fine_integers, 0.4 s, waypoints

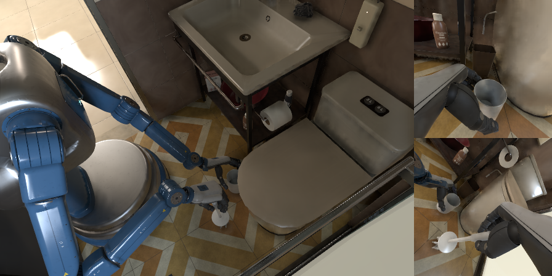R 441 -470 341, 2 -31 -95, 100 7 0, 14, tips 21 46 177, 30 87 178, 6 75 178, -17 75 173, -39 78 155. L 624 -311 93, 16 -65 -74, -97 -25 0, 116, tips 22 2 177, 30 -135 178, 6 -136 178, -18 -136 173, -40 -137 151. Camera 382 -836 1446, 15 53 -84, 85 -50 -15
44078,-47005,34139,19735,21135,-3205,1382,2134,4588,17668,2969,8704,17831,600,7496,17808,-1749,7526,17291,-3923,7769,15479,62393,-31124,9315,20372,-15842,7780,11637,2166,249,17664,2959,-13482,17813,571,-13554,17783,-1774,-13626,17256,-3980,-13743,15080

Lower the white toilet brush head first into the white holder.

44123,-47047,34089,19765,21129,-3184,0,2320,6470,17199,2938,7381,17467,599,7236,17535,-1749,7541,17291,-3934,7834,15482,62546,-31201,9273,20371,-15843,7781,11655,2166,236,17664,2962,-13488,17810,570,-13573,17784,-1775,-13629,17259,-3977,-13740,15082
